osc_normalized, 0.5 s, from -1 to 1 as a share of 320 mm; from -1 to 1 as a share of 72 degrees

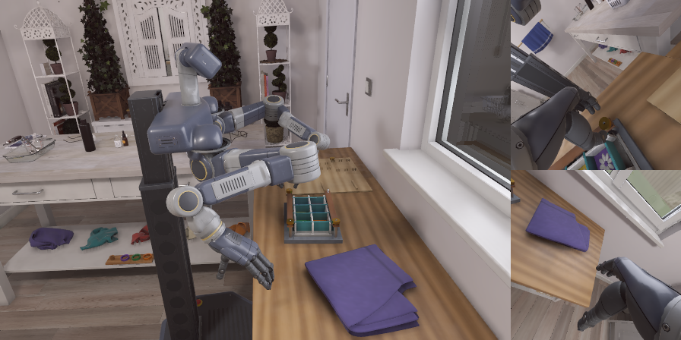R 140 -526 202, 0 0 -100, 96 -27 0, 96, tips 15 -12 123, 21 106 124, 4 106 125, -13 107 122, -28 104 102. L 384 107 114, -4 1 -100, 94 -34 -4, 41, tips 15 -19 124, 24 -75 125, 6 -75 125, -10 -41 64, -22 -40 57. Base. Camera 113 -1178 755, 10 91 -40, 99 -13 -5

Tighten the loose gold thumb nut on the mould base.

[0.000, 0.000, 0.000, 0.000, 0.000, 0.000, -1.00, 0.000, 0.000, 0.000, 0.000, 0.000, 0.000, 0.000, 0.000, 0.000, 0.000, 0.000, 0.000, 0.000, 0.000, 0.000, 0.002, -0.001, 0.039, 0.000, 0.000, 0.000, 0.14, 0.000, 0.000, 0.000, 0.000, 0.000, 0.000, 0.000, 0.000, 0.000, 0.000, 0.002, 0.007, 0.001, 0.000, 0.008, 0.000, 0.000, 0.000]
